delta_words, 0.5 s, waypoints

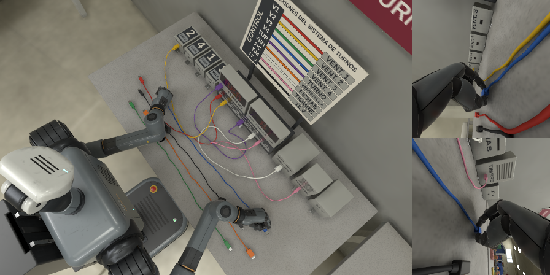R 229 1145 -16, 42 71 -57, 90 -23 37, 4, tips 15 33 122, 25 62 124, 6 44 74, -13 41 66. L -212 1145 572, -40 71 58, -62 26 -74, 4, tips 15 -33 122, 25 -62 124, 6 -44 74, -13 -40 66. Base. Camera 1982, 0 95 30, 100 0 0

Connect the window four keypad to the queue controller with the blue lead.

R right 2 down 3 tipaway 0 open 6t502498501i500500501m500500501r500500501 L down 4 away 1 tipaway 0 open 6t502503502i500500501m500500501r500500500 B500500500
